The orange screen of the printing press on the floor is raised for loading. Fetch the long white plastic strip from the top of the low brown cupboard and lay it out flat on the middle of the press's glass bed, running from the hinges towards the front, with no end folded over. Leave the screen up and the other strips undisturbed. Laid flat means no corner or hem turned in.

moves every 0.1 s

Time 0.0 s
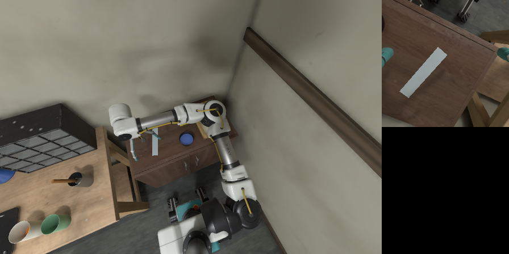C562 R431689324500600500406500466175t500404700i583548700m417548700e522627334 E481562

R499499499
R499504501500496500500t500506500i495497500m505497500
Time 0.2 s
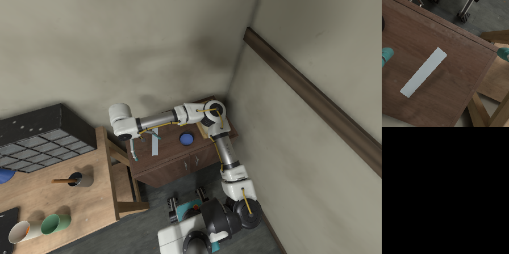C562 R431689324500600500406500466175t500404700i583548700m417548700e522627334 E481562

R499513505500489500500t500512500i490494500m510494500
R499521510500482500500t500512500i490494500m510494500
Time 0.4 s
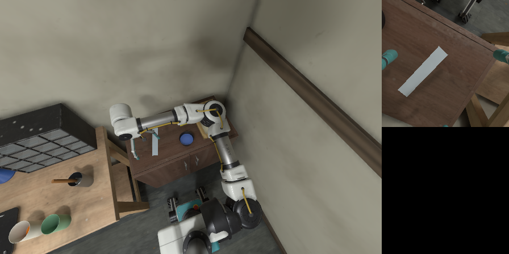C562 R431691326500600500408500461161t500413700i575543700m425543700e522628334 E481562

R499526512500478500500t500511500i491495500m509495500
R499527514501477500500t500510500i491495500m509495500
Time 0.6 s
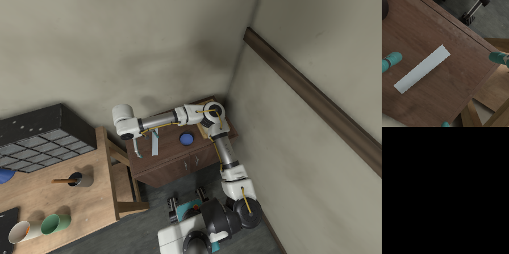C562 R431696328500600499414500450149t500419700i570541700m430541700e522632335 E481562

R500527513501477500500t500509501i489494502m511494502
R500527513501477500500t500501500i500500499m500500499
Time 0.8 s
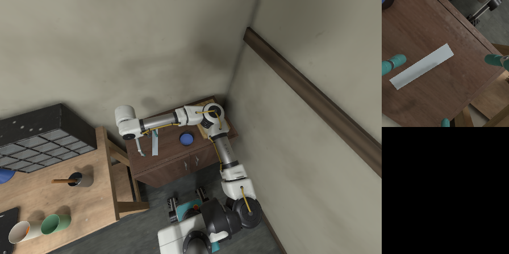C562 R431700330500600500421500439135t500425700i564537701m436537701e522635336 E481562

R500528513500476500500t500501499i499500499m501500499
R499527513500476500500t500510501i488493501m512493501
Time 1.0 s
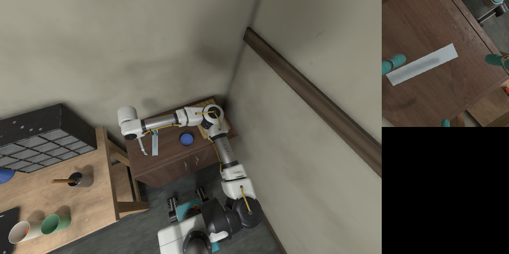C562 R431704332500600500429500429138t500425700i565538699m435538699e523638337 E481562

R499527514500476500500t500501500i499499500m501499500e501518503
R499527514501477500500t500499500e499515502
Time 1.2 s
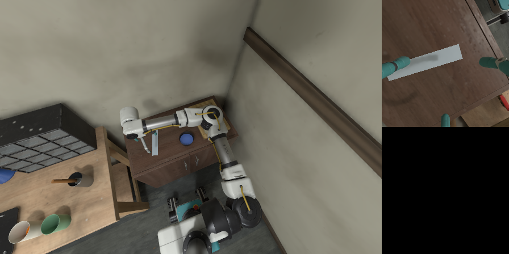C562 R431709334500600499439500421126t500429700i560534701m440534701e523641337 E481562

R499527514501477500500
R499525512501479500500i502502499
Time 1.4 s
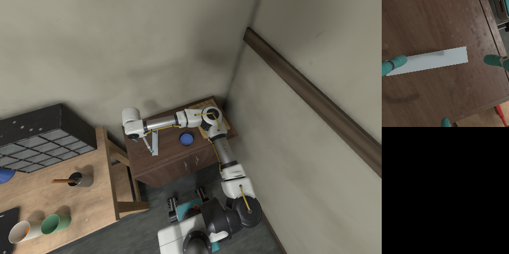C562 R431713337500600500450500414135t500426700i564537700m436537700e523644337 E481562

R499522510500482500500
R499516507500487500500
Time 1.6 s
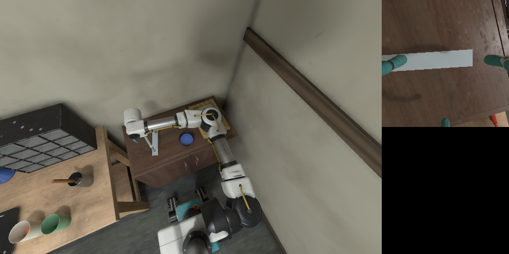C562 R431717339500600500458500409136t500426700i564537699m435537700e523646338 E481562

hold
hold
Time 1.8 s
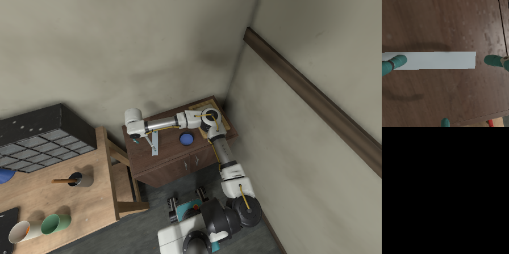C562 R431718339500600500462500407136t500426700i564537699m435537700e523647338 E481562

hold
hold
R500499499
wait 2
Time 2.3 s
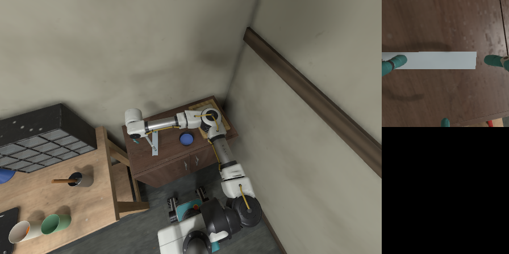C562 R431719340500600500462500407136t500426700i564537699m435537700e523648338 E481562

R499498498
hold
hold
R500498498
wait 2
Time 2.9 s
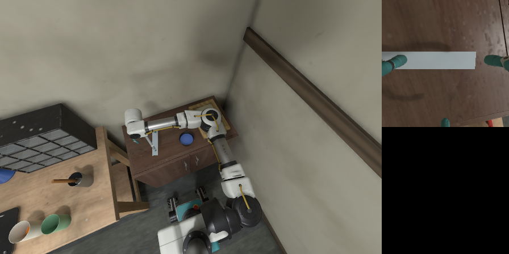C562 R431718339500600500462500407136t500426700i564537699m435537700e523647338 E481562

hold
R494509499500499500500t500497500i503501500m498501500
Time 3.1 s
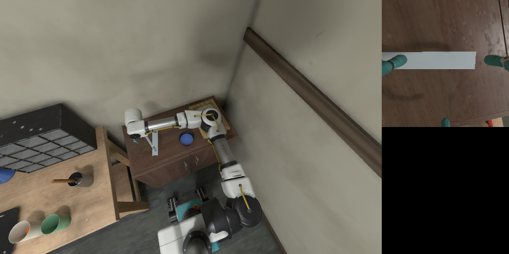C562 R431718339500600500462500407136t500426700i564537699m435537700e523647338 E481562

R488520499
R485530499i502501500
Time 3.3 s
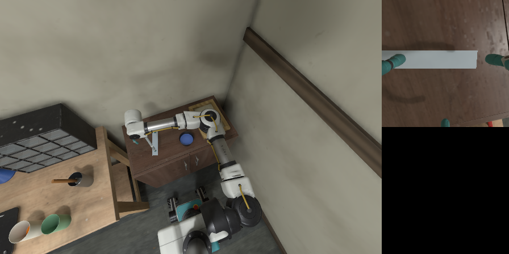C562 R429722339500600500463500407140t500423700i566538699m434538700e521649338 E481562

R485533499
R489535498
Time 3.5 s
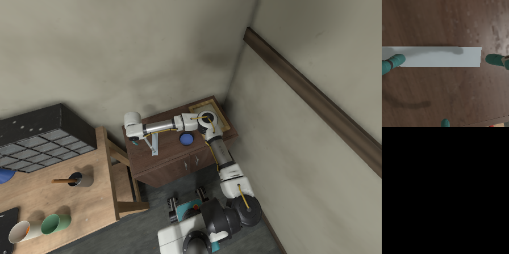C562 R427727339500600500463500407140t500423700i566538699m434538700e519652337 E481562

R493535499e493517498
R496531498
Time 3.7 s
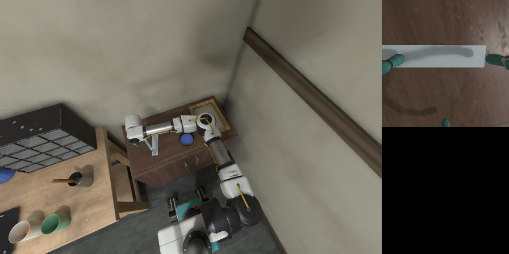C562 R426733339500600500463500407140t500423700i566538699m434538700e518655336 E481562

R498525499
R499518499
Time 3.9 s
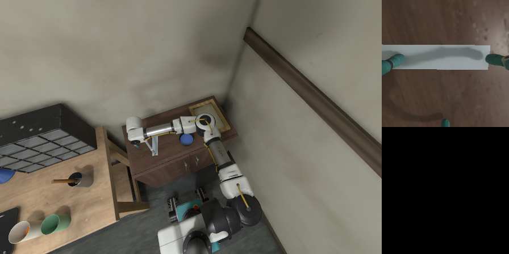C562 R426737339500600500463500407140t500423700i566538699m434538700e517657336 E481562

R500513499
hold
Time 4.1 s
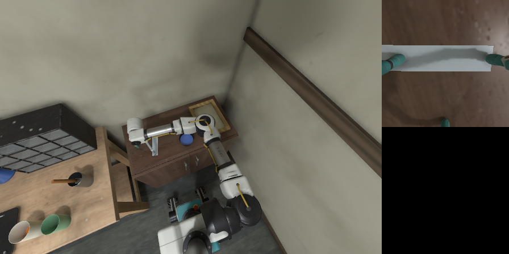C562 R426739339500600500463500407140t500423700i566538699m434538700e517658336 E481562

hold
hold
R499501499
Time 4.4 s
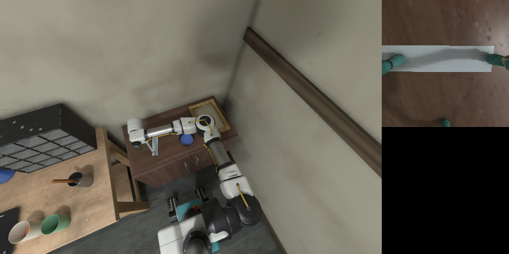C562 R425739339500600500463500407141t500423700i567539699m434538700e517658336 E481562

R499502499m500501500
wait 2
Rt500518502i483490502
